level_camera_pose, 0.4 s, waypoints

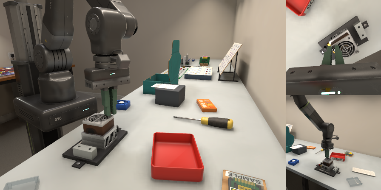R -93 190 482, -1 100 0, -77 0 -64, 8. Camera 1089, 0 29 96, 100 1 0
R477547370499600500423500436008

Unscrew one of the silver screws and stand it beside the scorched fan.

R477538370500600500422500437000
